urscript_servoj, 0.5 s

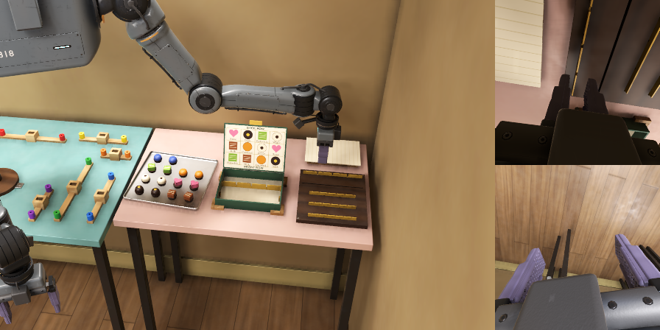R joints 29 -8 -11 66 -10 -96 24, 575 -96 122, 0 0 -100, 0 -100 0, 94. L joints 9 27 72 63 -1 -91 -7, 193 773 87, 0 -1 -100, 91 -41 1, 22. Torso joints 582. Base. Camera 1431 151 1131, -75 23 -62, 29 96 0
servoj([0.5004, -0.1332, -0.1994, 1.1537, -0.1826, -1.6714, 0.4203]) # right
rq_move(0) # right
servoj([0.1488, 0.4694, 1.2613, 1.0958, -0.0229, -1.5911, -0.1200]) # left
rq_move(196) # left
set_torso([0.582])
set_base([0.000, 0.000, 0.0000])

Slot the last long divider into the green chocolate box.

servoj([0.5014, -0.1338, -0.2001, 1.1522, -0.1821, -1.6709, 0.4208]) # right
servoj([0.1873, 0.5623, 1.2311, 0.8865, -0.0184, -1.4785, -0.1135]) # left
set_base([0.000, 0.000, 0.0001])
